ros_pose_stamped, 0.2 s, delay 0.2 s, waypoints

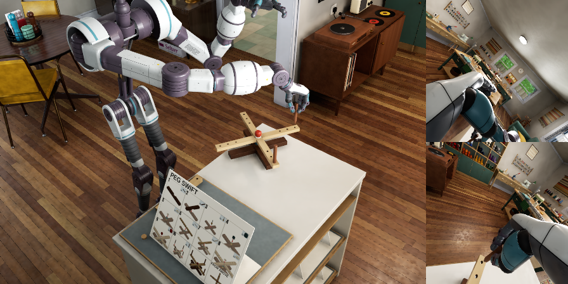R 788 363 197, 2 -1 -100, 52 85 0, 5, tips 21 42 153, 34 67 155, 9 66 154. L 519 488 562, 68 -72 -12, -73 -68 -2, 119, tips 21 13 152, 30 -130 154, 6 -130 154. Base. Camera 1613 -1044 1329, -54 55 -64, 74 67 -6
right_pose: {position: {x: 0.7878, y: 0.3628, z: 0.1968}, orientation: {x: 0.270, y: 0.963, z: -0.004, w: 0.009}}
right_gripper: {position: 0.0048}
right_thumb: {thumb_x: 0.0214, thumb_y: 0.0416, thumb_z: 0.1525}
right_index: {index_x: 0.0335, index_y: 0.0674, index_z: 0.1549}
right_middle: {middle_x: 0.0091, middle_y: 0.0662, middle_z: 0.1542}
left_pose: {position: {x: 0.5186, y: 0.4885, z: 0.5616}, orientation: {x: 0.684, y: -0.305, z: 0.612, w: 0.255}}
left_gripper: {position: 0.1190}
left_thumb: {thumb_x: 0.0214, thumb_y: 0.0135, thumb_z: 0.1519}
left_index: {index_x: 0.0299, index_y: -0.1296, index_z: 0.1536}
left_middle: {middle_x: 0.0058, middle_y: -0.1301, middle_z: 0.1545}
base: {forward: 0.0000, left: 0.0000, turn_left: 0.000}

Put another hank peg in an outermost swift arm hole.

right_pose: {position: {x: 0.7869, y: 0.3631, z: 0.1832}, orientation: {x: 0.270, y: 0.963, z: 0.001, w: 0.013}}
right_gripper: {position: 0.0000}
right_thumb: {thumb_x: 0.0211, thumb_y: 0.0506, thumb_z: 0.1502}
right_index: {index_x: 0.0323, index_y: 0.0614, index_z: 0.1526}
right_middle: {middle_x: 0.0084, middle_y: 0.0630, middle_z: 0.1521}
left_pose: {position: {x: 0.5187, y: 0.4879, z: 0.5616}, orientation: {x: 0.684, y: -0.306, z: 0.611, w: 0.255}}
base: {forward: 0.0001, left: 0.0003, turn_left: 0.000}
